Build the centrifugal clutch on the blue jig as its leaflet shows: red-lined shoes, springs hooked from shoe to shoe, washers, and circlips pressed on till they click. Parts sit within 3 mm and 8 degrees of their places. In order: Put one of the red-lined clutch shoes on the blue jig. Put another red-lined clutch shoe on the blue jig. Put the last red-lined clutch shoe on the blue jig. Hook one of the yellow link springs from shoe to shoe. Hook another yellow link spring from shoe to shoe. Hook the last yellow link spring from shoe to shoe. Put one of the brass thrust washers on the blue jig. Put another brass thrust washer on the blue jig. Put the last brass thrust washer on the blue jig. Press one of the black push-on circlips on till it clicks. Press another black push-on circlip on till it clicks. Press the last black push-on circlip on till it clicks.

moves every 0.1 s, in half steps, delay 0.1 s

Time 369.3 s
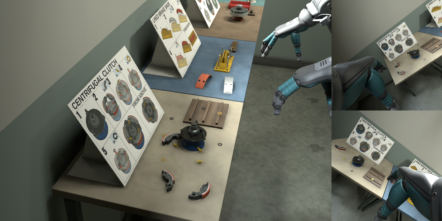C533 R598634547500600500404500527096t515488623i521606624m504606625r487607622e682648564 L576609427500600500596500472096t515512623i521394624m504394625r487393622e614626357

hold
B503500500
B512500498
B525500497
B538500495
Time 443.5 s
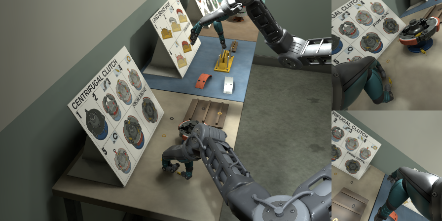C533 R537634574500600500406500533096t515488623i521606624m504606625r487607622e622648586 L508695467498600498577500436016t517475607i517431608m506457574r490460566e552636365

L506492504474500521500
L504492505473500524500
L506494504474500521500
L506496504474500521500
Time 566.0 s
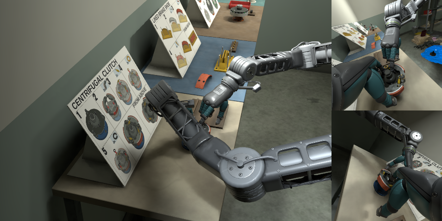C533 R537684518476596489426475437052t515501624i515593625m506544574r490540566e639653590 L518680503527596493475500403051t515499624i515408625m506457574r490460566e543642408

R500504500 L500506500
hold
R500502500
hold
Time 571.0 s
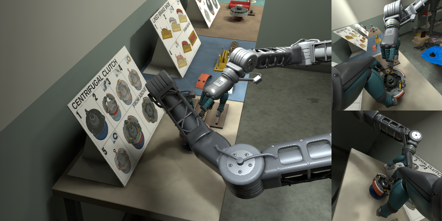C533 R536676519476596489426475437052t515501624i515592625m506544574r490540566e637651591 L518672503527596493475500403051t515499624i515407625m506457574r490460566e542640408

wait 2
R500494506499496498500t500489499i500511499e499486507 L502494495505496502500
R503488512499490498500t500486499i500513499 L503486490508492503500
R502486516501488497500i500511498 L503484486510490504500
R504488516500488496500 L504484488510490504500
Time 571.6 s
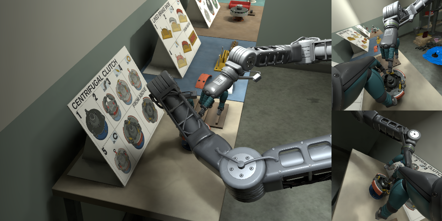C533 R536675520477597488428475435066t515492624i515602625m506544574r490540566e637649592 L518670502526597497478503402051t515499624i515407625m506457574r490460566e542640405

R502486516500486494500 L509488485509484505500e504502451
R499486518500482496500 L516488485507476506500
R491488521501472493500 L523492482505466507500
R484490524503464492500 L529492482505458507500
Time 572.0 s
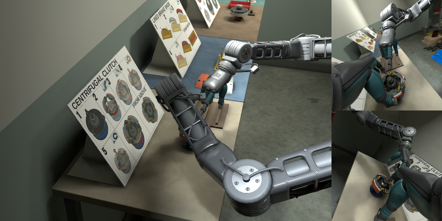C533 R537673523482597486434477428070t515488623i515602625m506544574r490540566e636646593 L520668500521598505489508401051t515499624i515407625m506457574r490460566e543641395

R477488524503458492500 L532494483505454507500
R477490524504458490500 L533494485504452505500
R477490522504458490500 L535494490502452506500
R478492520505458491500 L535496495502454504500
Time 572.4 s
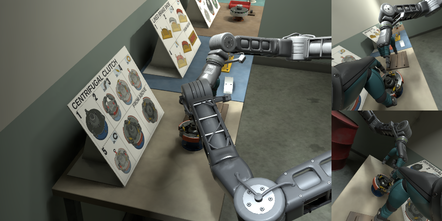C533 R533671528492598485456483412071t515487623i515602625m506544574r490540566e627645590 L526666496513598514521511403051t515499624i515407625m506457574r490460566e547641381

R476492516506458493500 L533498502500454500500
R472494511508458493500 L531500507499452498500
R470494506510458494500 L531500513498452496500
R468494502510458494500 L529498514498452496500
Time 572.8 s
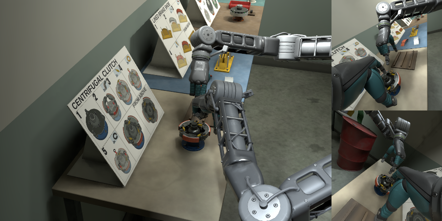C533 R529669532502599487483488402071t515487623i515602625m506544574r490540566e613642582 L533666496507598517552511415051t515499624i515407625m506457574r490460566e548642379

R468496500511458495500 L529498514498452496500
R467496498509458496500 L528500517499452498500
R469496498509458496500 L526500517497452497500e490510560
R471496497509462496500 L525500518497456497500e491506562
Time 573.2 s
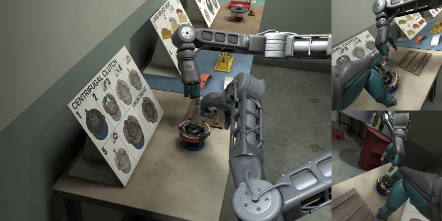C533 R522668532508600495513494401071t515487623i515602625m506544574r490540566e598634570 L538666499503598518578509437051t515499624i515407625m506457574r490460566e547646387

R482496499507476497500 L515498511499472498500
R493500499
L502502499500498500500
hold
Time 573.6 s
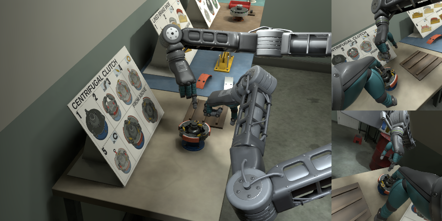C533 R519667532511599502531498405071t515487623i515602625m506544574r490540566e590628560 L541666502501598518589508455051t515499624i515407625m506457574r490460566e546647395

hold
hold
hold
hold
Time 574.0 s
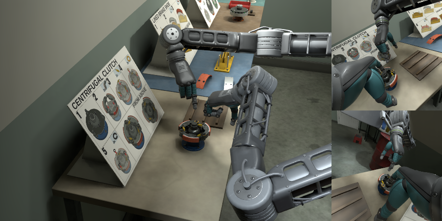C533 R519668532511599502531498405071t515487623i515602625m506544574r490540566e590628560 L542666502501598518589508455051t515499624i515407625m506457574r490460566e546647396

R501500502
R502500504 L502500504 B500501502
R505500507 L502500506500502500500 B500501504
R506500510500502500500 L503500507498504501500 B500500506
R509500516500504500500 L505500513500504500500 B500499508
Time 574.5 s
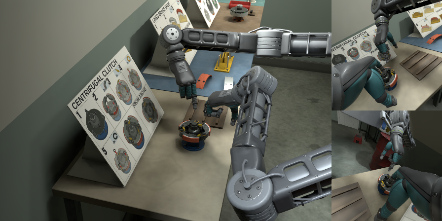C533 R519668531510599502531498405071t515487623i515602625m506544574r490540566e590628560 L541666501501598518589508455051t515499624i515407625m506457574r490460566e546647395

R511500522500504500500 L509500518500504500500 B500500510
R513500523500506500500 L510500520500504500500 B500500512
R515500522500506500500 L507500519500506500500 B500500514
R517500528500506500500 L509500524500506500500 B501500516
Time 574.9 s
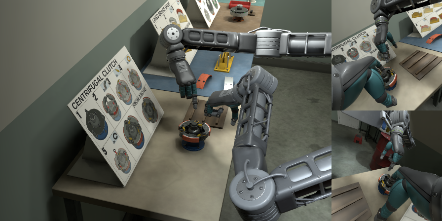C533 R519668532510599502531499405071t515487623i515602625m506544574r490540566e590630563 L542666502500598517589507455051t515499624i515407625m506457574r490460566e548647396

R518500534500506500500 L512498528500508500500 B501500517
R521500535500508500500e526504540 L512498528500508500500 B500500519
R523500537500508500500 L512500530500508500500 B500500521
R525500538499510498500 L514502531500508500500 B500500522
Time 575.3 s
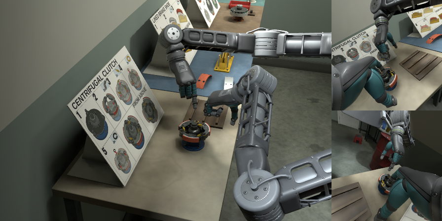C533 R519668532510599502531499405071t515487623i515602625m506544574r490540566e589631567 L542666502501598517589507455051t515499624i515407625m506457574r490460566e550648395

R525500541499510498500 L514500533500510500500 B501500523
R524498543500510500500 L514500534500510500500 B501500523
R526500543500508500500 L515500535500510500500e495494528 B500500524
R527500545500510500500 L515500537500510500500e494494528 B500500525
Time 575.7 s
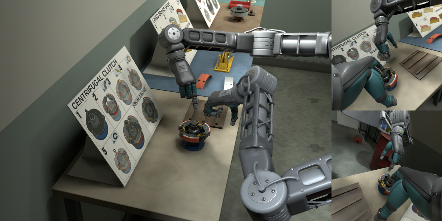C533 R519668532511599502531499405071t515487623i515602625m506544574r490540566e588633571 L541666502501599517589507455051t515499624i515407625m506457574r490460566e554648395

R528502543500510500500 L517500537500510500500e496496530 B500500526
R525500544500510500500 L516500538502510500500e498498529 B501500525
R524498544500510500500 L515498536502510500500 B501500525
R526500544500510500500 L516500536500510500500 B500500525
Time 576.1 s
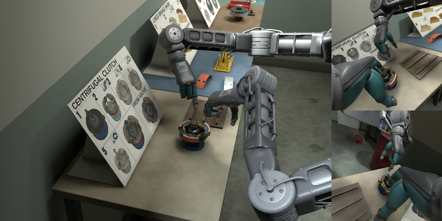C533 R519667532510599502531499405071t515487623i515602625m506544574r490540566e587634575 L542666502501598517589507455051t515499624i515407625m506457574r490460566e558647394

R527500543500510500500 L515500536500510500500 B500500524
R526502543500510500500 L517500534500508500500 B500500523
R525500541500508500500 L514500533500508500500 B501500523
R522500538500508500500 L513500531500508500500 B501500522
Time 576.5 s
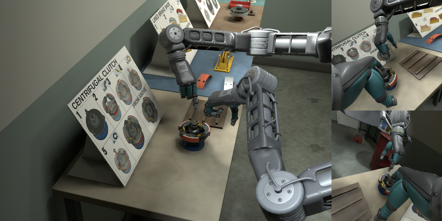C533 R519668532510599502531499405071t515487623i515602625m506544574r490540566e586635579 L542666502501598517589507455051t515499624i515407625m506457574r490460566e561647394

R521500534500508498500 L512500529500508500500 B500500521
R520500533500508498500e528492528 L512500527500508500500 B500500519
R520500531500506500500 L511500525500508500500 B500500517
R515500529500506500500 L509500524500506500500 B500500515
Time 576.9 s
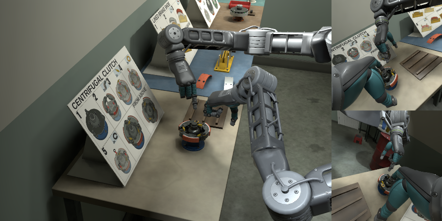C533 R519668532511599502531499405071t515487623i515602625m506544574r490540566e585634581 L542666501501598517589507455051t515499624i515407625m506457574r490460566e565647394

R513500526498506500500 L506500520500506500500 B500500514
R512500520 L508500518 B500500512
R512500516500504500500 L506500514500504500500 B500500510
R508500514 L504498512 B500500508
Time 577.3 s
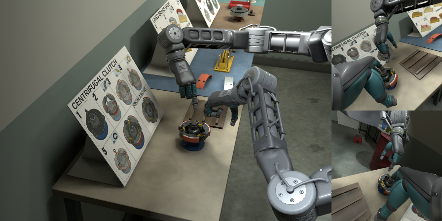C533 R519667532511599501531498405071t515487623i515602625m506544574r490540566e584634583 L542666501501599517589507455051t515499624i515407625m506457574r490460566e567647394

R506500510 L502500508 B501500506
R502500506500502500500 L502500504 B501500504
R500500502
hold
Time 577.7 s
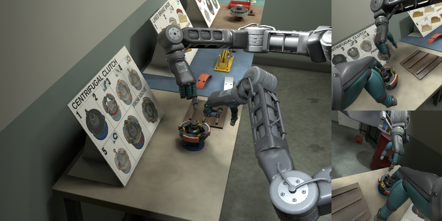C533 R518668531511599502532498405071t515487623i515602625m506544574r490540566e584633583 L541666501501599517589507456051t515499624i515407625m506457574r490460566e568647394

L502500500500502500500
L500500500
hold
hold
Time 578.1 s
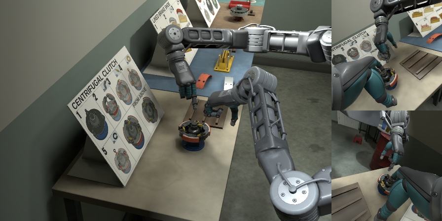C533 R518668531511599502531498405071t515487623i515602625m506544574r490540566e584633583 L542666501501599517589507455051t515499624i515407625m506457574r490460566e568647394

hold
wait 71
R492498494510484504500 L498504502498502498500t500503500i500497500
R486494488522470511500 L496506504496504494500
R482492482528462513500 L492508504494506494500
